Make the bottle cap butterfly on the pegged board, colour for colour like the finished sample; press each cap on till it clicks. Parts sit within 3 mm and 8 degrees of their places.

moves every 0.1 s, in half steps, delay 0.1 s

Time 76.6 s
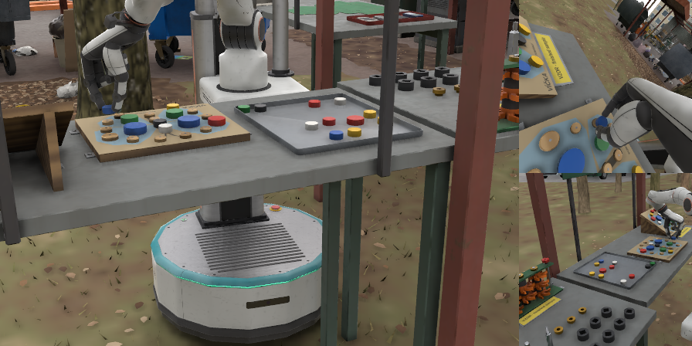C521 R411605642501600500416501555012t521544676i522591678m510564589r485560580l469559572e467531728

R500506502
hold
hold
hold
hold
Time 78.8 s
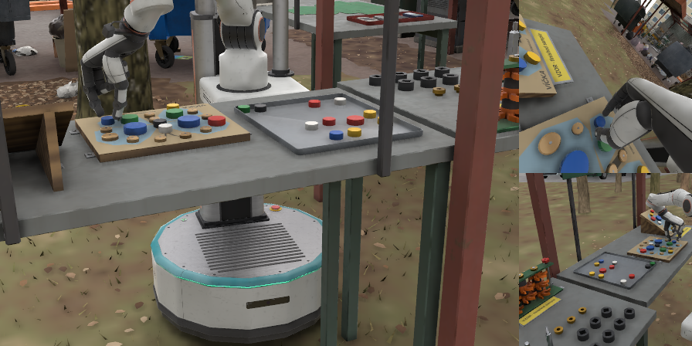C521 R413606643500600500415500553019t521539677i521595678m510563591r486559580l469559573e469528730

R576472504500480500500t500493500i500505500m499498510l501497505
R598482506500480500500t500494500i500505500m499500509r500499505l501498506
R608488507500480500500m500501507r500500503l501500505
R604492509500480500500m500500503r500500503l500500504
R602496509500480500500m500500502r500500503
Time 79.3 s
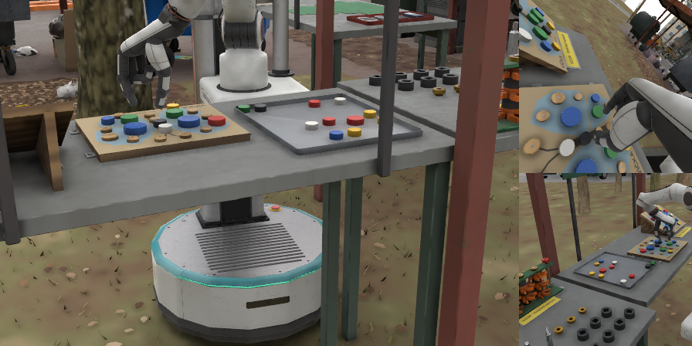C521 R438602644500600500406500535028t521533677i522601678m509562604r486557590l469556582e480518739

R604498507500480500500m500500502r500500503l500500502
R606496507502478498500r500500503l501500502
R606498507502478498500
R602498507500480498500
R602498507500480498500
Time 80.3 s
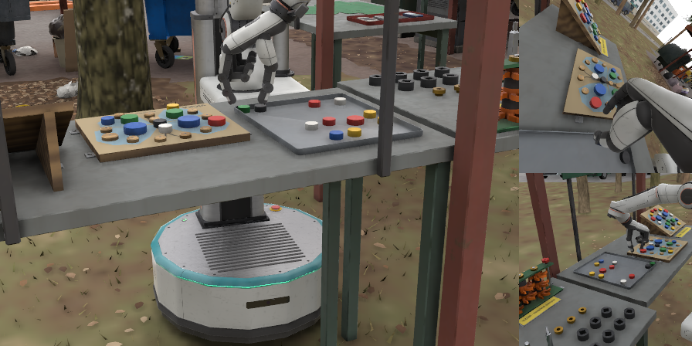C521 R496602647499600500400499496028t521532677i522601678m509561605r486557594l470556584e499512749

R602500507500478498500
R602500507500480498500
R602498507500480498500
R604498507498480498500
R602500507498480496500
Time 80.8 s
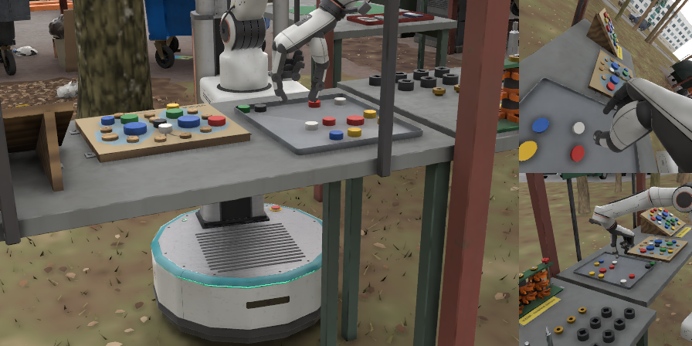C521 R525602649499600500403499477028t521532677i522601678m509561605r486557594l470556584e509514750

R602504505500478496500
R598506506500478498500
R584510505500480498500
R568512504500480498500
R540518503500484498500
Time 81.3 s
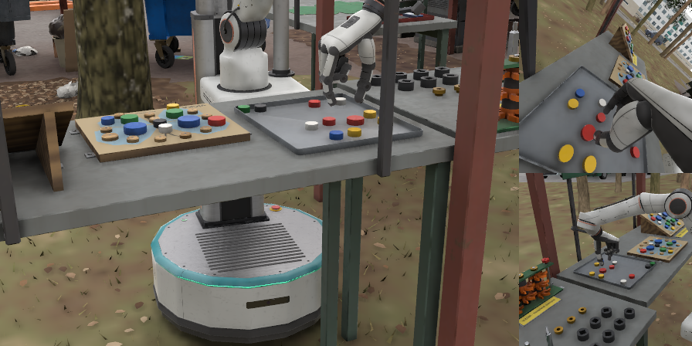C521 R550604650499600501409499458028t521532677i522601678m509561605r486557594l470556584e518519749

R518518502498488496500
R502512500498492496500
R496504500
hold
R498498502500500500500
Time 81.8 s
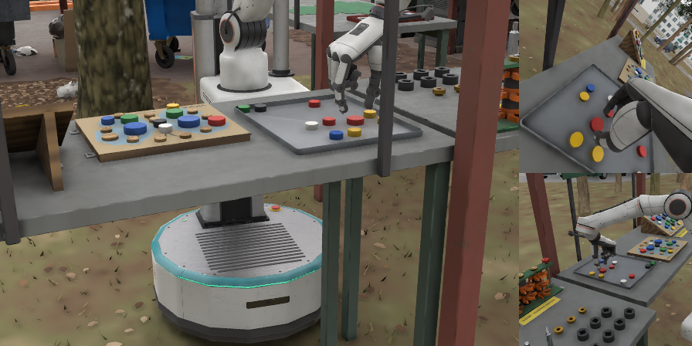C521 R553608650500600500412500452028t521532677i522601678m509561605r486557594l470556584e518518750

hold
hold
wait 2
R496498500
R494498499
hold
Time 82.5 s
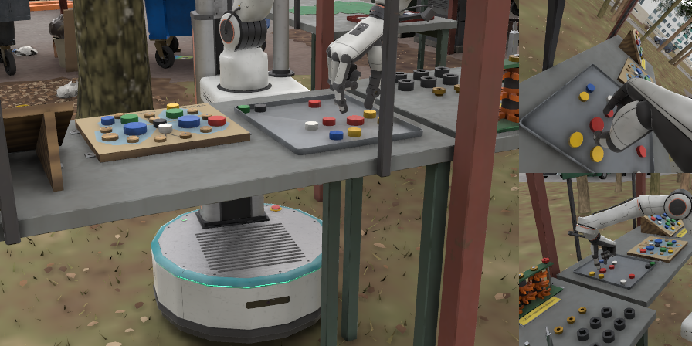C521 R553608650500600500412500452028t521532677i522601678m509561605r486557594l470556584e518518750

hold
hold
R500510500
R500522500
R500526502
R500520502t501503500i500497500
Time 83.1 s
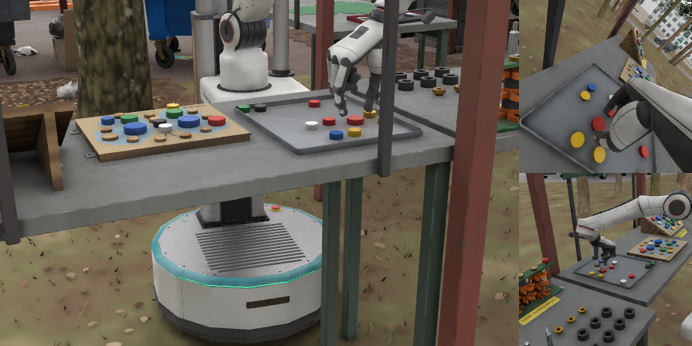C521 R553611650500600500412500452028t521532677i522601678m509561605r486557594l470556584e519519749

R498514502t501505500i500495500
R498508502t500505500i500495500
R498502502t500505500i500495500
R498500500t500504500i500495500
Rt500501500i500498500
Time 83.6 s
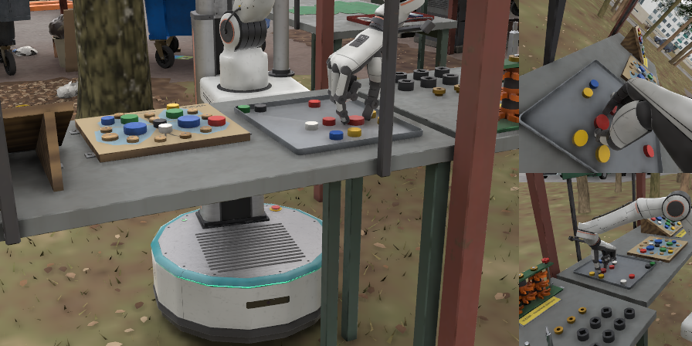C521 R553614650500600500412500452019t521538677i522596679m509561605r486557594l470556584e519520749

Rt500504499i500495499m500500498r500500498l500500499
Rt501507498i501493498m500499495r500500496l501500496
R498496502r500500496
R496484502500502500500t501509498i501492498m500500495r500500496l501501496
R492466501500504500500m500500495r500500496l501501496
R476452496500506500500m500500495r500501496
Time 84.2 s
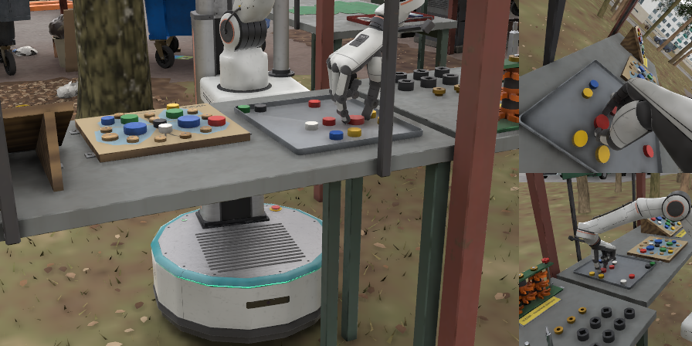C521 R553612650500600500412500453018t522539676i522595678m509561599r486557588l470557579e519519749

R457446490500506500500m500500496r500501496l500501497
R431454482500506498500m500500496r500501496l500501497
R412468478500508498500m500500496r499501496l500501497
R400480475500508500500
R398486475500506502500m500502498r499501497l500501498
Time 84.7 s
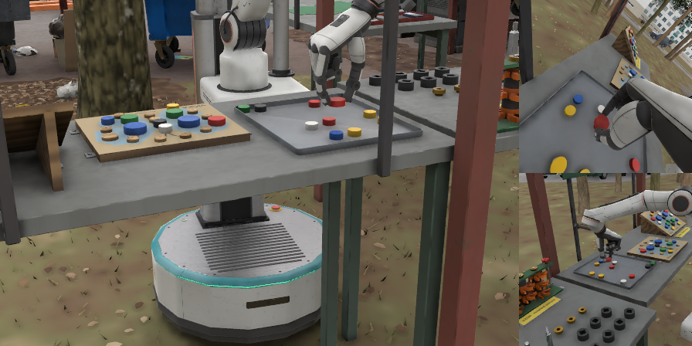C521 R536601645501600500409501459018t522539676i522595678m509561592r486558582l470558574e510515750

R398494477500506502500
R398496475500508502500m500502498r500502498l500501499
R396498475500508502500
R400498475498508502500
R400498477498508500500
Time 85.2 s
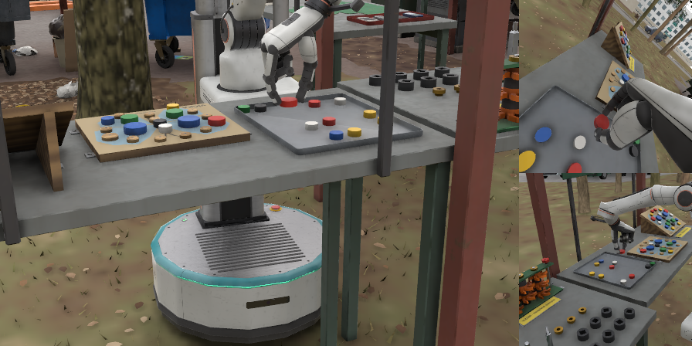C521 R508600638500600501406501465019t522539676i522595678m509563589r486560580l469560572e501513749

R398498475498506500500
R398498475498506502500
R400498475500508502500
R402498476500508502500
R400498475498508502500
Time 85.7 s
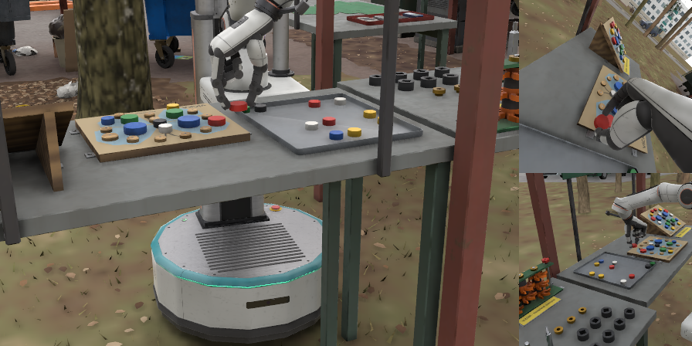C521 R480600631501600501404501471019t522539676i522595678m509563589r486560580l469560572e492514744

R400498475498506502500
R400498475498506502500
R398500475498508502500
R400498475498508502500
R400500475500508502500
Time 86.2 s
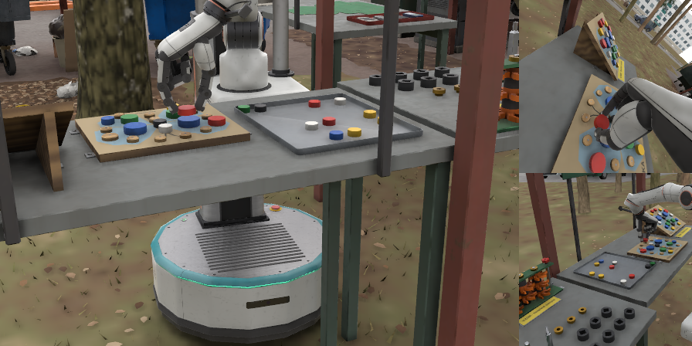C521 R452600624501600500402501478019t522539676i522595678m509563589r486560580l469560572e483519737

R402502476500506502500
R400504475498506502500
R404506478498508502500
R419510481498508502500
R435516482498506502500
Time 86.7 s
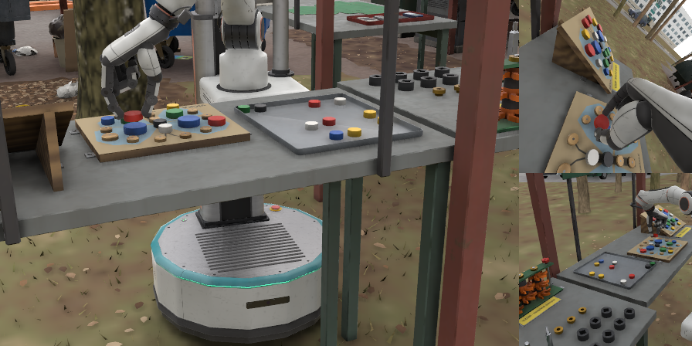C521 R425602617501600501401501485019t522539676i522595678m509563589r486560580l469560572e473530727

R461518491498506502500
R482520496498506502500
R498512500498506502500
R502504502
R502500502
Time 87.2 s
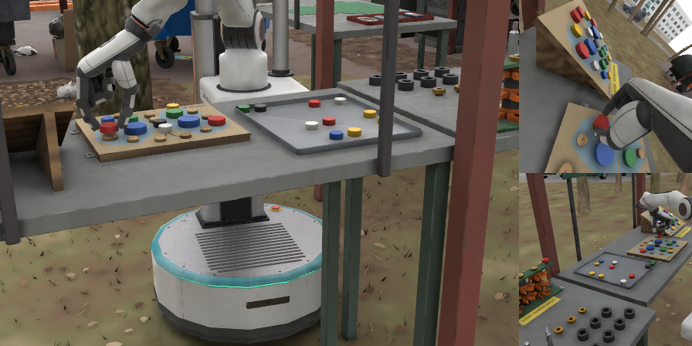C521 R417606614501600500401501490019t522539676i522595678m509563589r486560580l469560572e470534724

hold
hold
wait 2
R502496502
R504496502
Rt500508498m500501500r499501499
